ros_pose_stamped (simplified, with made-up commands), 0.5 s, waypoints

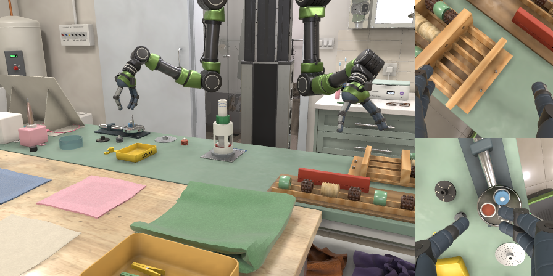R 362 -537 136, 8 -9 -99, -94 33 -10, 39, tips 0 -29 145, 12 27 146, -12 27 147. L 486 433 143, 44 24 -87, 47 -88 0, 126, tips 0 75 145, 12 -74 147, -12 -74 147. Base. Camera 1768 370 465, -90 -33 -28, -34 94 -2
right_pose: {position: {x: 0.3624, y: -0.5367, z: 0.1363}, orientation: {x: -0.578, y: 0.814, z: -0.057, w: 0.006}}
right_gripper: {position: 0.0388}
right_thumb: {thumb_x: 0.0000, thumb_y: -0.0285, thumb_z: 0.1450}
right_index: {index_x: 0.0115, index_y: 0.0273, index_z: 0.1464}
right_middle: {middle_x: -0.0115, middle_y: 0.0275, middle_z: 0.1465}
left_pose: {position: {x: 0.4857, y: 0.4327, z: 0.1428}, orientation: {x: -0.938, y: -0.232, z: -0.250, w: 0.064}}
left_gripper: {position: 0.1261}
left_thumb: {thumb_x: 0.0000, thumb_y: 0.0752, thumb_z: 0.1454}
left_index: {index_x: 0.0115, index_y: -0.0741, index_z: 0.1465}
left_middle: {middle_x: -0.0115, middle_y: -0.0741, middle_z: 0.1465}
base: {forward: 0.0000, left: 0.0000, turn_left: 0.000}

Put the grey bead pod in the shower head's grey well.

right_pose: {position: {x: 0.4498, y: -0.5229, z: 0.0910}, orientation: {x: -0.680, y: 0.733, z: -0.024, w: 0.002}}
right_gripper: {position: 0.0389}
right_thumb: {thumb_x: 0.0000, thumb_y: -0.0280, thumb_z: 0.1449}
right_index: {index_x: 0.0115, index_y: 0.0275, index_z: 0.1464}
right_middle: {middle_x: -0.0115, middle_y: 0.0276, middle_z: 0.1465}
left_pose: {position: {x: 0.4858, y: 0.4329, z: 0.1427}, orientation: {x: -0.938, y: -0.232, z: -0.250, w: 0.064}}
